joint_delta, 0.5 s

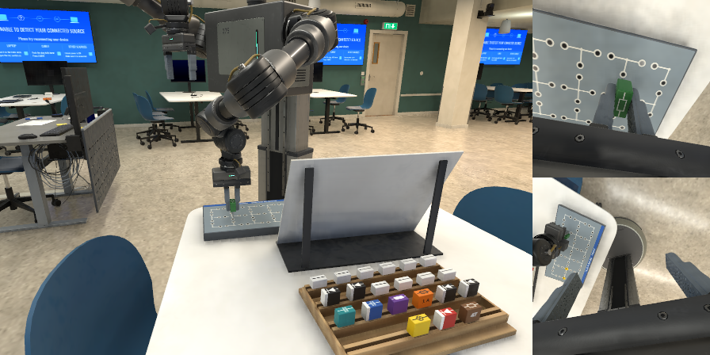R joints 119 14 -79 143 -76 31 -135, 300 -100 455, 0 0 -100, 0 -100 0, 110. L joints 71 16 -118 118 -69 -32 63, 315 135 77, 0 0 -100, 78 -62 -1, 16. Torso joints 830. Base. Camera 936 812 479, -71 -62 -32, -66 75 0

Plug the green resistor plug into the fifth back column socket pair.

R499500499500500498500500 L458504487439545474433520 T501 B500500500
